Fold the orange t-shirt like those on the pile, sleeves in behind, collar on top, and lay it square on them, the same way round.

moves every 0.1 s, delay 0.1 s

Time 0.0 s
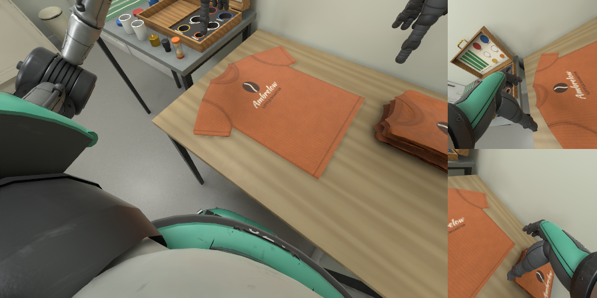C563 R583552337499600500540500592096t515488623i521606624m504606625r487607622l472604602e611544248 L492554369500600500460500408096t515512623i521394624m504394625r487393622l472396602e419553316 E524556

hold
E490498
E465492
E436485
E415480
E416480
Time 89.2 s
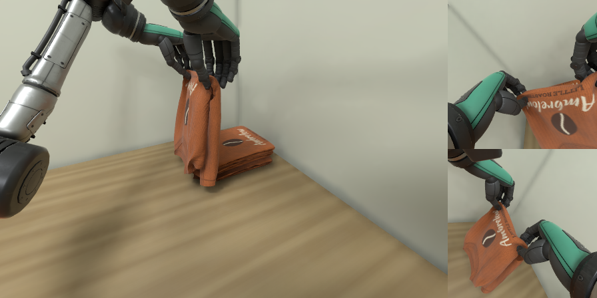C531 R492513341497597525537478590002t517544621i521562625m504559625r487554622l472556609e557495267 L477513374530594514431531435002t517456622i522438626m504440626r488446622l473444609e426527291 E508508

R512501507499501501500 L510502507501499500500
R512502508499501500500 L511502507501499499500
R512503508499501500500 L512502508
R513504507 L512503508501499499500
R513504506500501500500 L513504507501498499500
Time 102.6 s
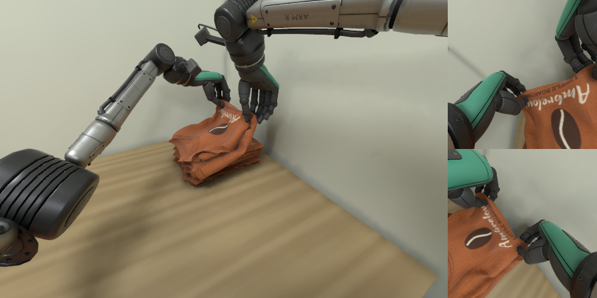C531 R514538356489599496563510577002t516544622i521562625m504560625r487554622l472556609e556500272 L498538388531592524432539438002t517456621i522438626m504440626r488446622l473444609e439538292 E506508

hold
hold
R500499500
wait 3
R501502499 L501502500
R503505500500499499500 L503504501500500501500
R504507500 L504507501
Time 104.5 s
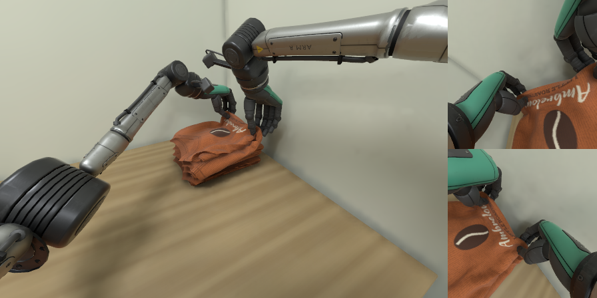C531 R518548357492600496563509577002t516544622i521562625m504560625r487554622l472556609e560502273 L503549389527593524431536437002t517456621i522438626m504440626r488446622l473444609e441542292 E506508

L500501500
hold
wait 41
Rt502516493i499485495m500492497 L500500501t501483492i498516494m500508496r500499500
Rt500506497i500491497m500496498r500503500l500503500 Lt500494498i498510497m500505498r500496500l500497500
R500499500t499491502i500499500m500502500r500508500l500507500 L501499501t498509502i499501499m500498499r500491500l500494500
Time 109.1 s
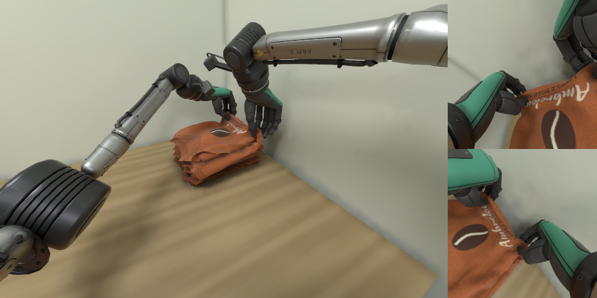C531 R519549357492600496564509577002t516544622i521562625m504560625r487554622l472556609e560503273 L503550389527593525431536437002t517456621i522438626m504440626r488446622l473444609e442542292 E506508

R501499500t499489503r500507500l500507500 Lt498511503m501499500r500493500l500494500
Rt499484502i500505500m500507500r500509500l500508500 Lt498517502i500494500m501493500r500491500l500493500
R500499500500501500500t499492501i500502500m500503500r500503500l500503500 L501499500500500499500t499509501i500497500m500498500r500498500
R500498500t500492500i500506500m500506500r500506500l500507500 L502499500501500499500t500508500i500494500m500494500r500494500l500492500
Rt500498500i500502500m500502500r500502500l500503500 L501499500t500501500i500498500m500498500r500498500l500496500
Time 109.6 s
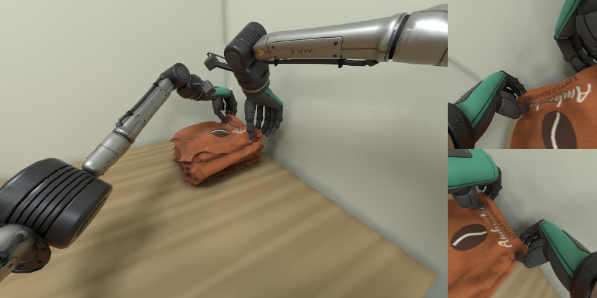C531 R519549357492600495564509576021t515529624i521564625m504565625r487565622l472566609e560503273 L503550390527593525431537437021t515472624i521436625m504435625r488435622l473435609e442542292 E506508

R501499500t500495500i500506500m500506500r500506500l500507500 L501499500t500505500i500494500m500494500r500493500l500493500
R501499501t500498500i500502500m500502500r500502500l500502500 Lt500502500i500498500m500498500r500498500l500497500
R501499501499500499500t500494500i500506500m500506500r500506500l500506500 L501499500500500499500t500506500i500494500m500494500r500494500l500494500
R500499500t500498500i500502500m500502500r500502500l500502500 L501499501t500502500i500498500m500498500r500498500l500498500
R500499500t500494500i500506500m500506500r500506500l500506500 Lt500506500i500494500m500494500r500494500l500494500
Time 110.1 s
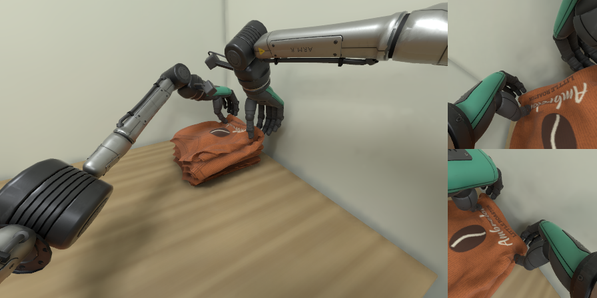C531 R520549358492600495564509576032t515523624i521570625m504571625r487571622l472573610e560503273 L504549390528593525432538437032t515477624i521430625m504430625r488429622l473427610e442542292 E506508

L501499500501500500500
R501498500
L501499500
L501499500500500499500
hold
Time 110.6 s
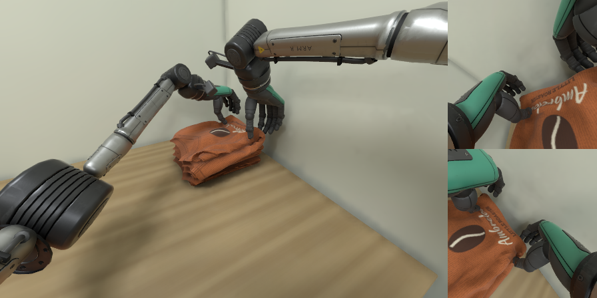C531 R520548358493600495564509576044t515518624i521576625m504576625r487577622l472579610e560503273 L505549390528592526432538438043t515482624i521424625m504424625r488423622l473421610e442542292 E506508

L499500500
hold
R500500501500501500500
hold
hold
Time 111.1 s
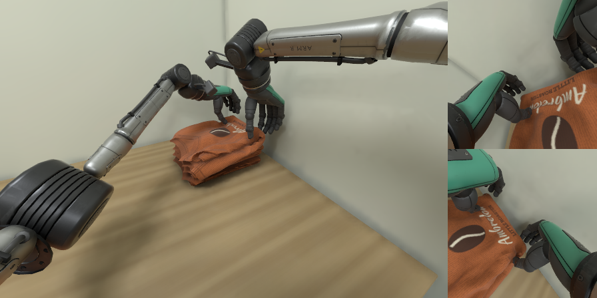C531 R520548358493600495565509576044t515518624i521576625m504577625r487577622l472579610e560503273 L505549390529592526432539438044t515482624i521424625m504424625r488423622l473421610e442543292 E506508

hold
R500498500 L500499500
R500494500 L500495500
R501489500501500500500 L500490499
R501486500 L499486499501500499500
R501484499502500500500 L499484498
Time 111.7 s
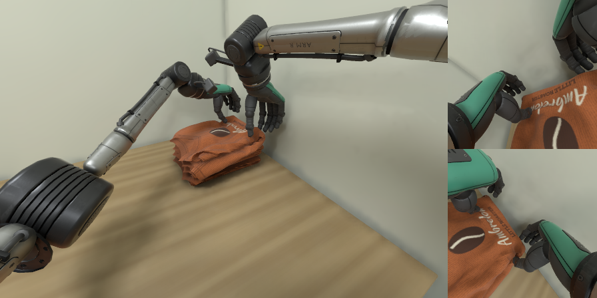C531 R520546358493600495565509576044t515518624i521576625m504577625r487577622l472579610e559502273 L505547390529592526432539438044t515482624i521424625m504424625r488423622l473421610e443542292 E506508

R500483498502499500500 L499484498
R499482497502498501500 L498483497500501500500
R496482495502497502500 L496483495499501499500
R492482493503497502500 L493482493498501499500
R488482490503496502500 L489483491497502500500
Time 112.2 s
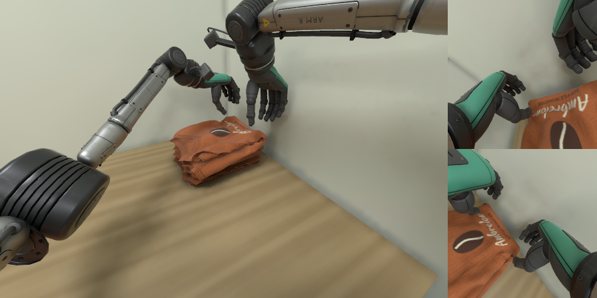C531 R520538357491600498563507577044t515518624i521576625m504577625r487577622l472579610e561499271 L504539389530592526432540439044t515482624i521424625m504424625r488423622l473421610e442538292 E506508

R486483489503496502500 L488483488497502500500
R486485488503496501500 L487485487497502500500
R486487487502496500500 L486487488497502500500
R486488487502495500500e500489492 L486488488497502501500
R485489486502495500500e500490492 L486489488497502501500e488493499
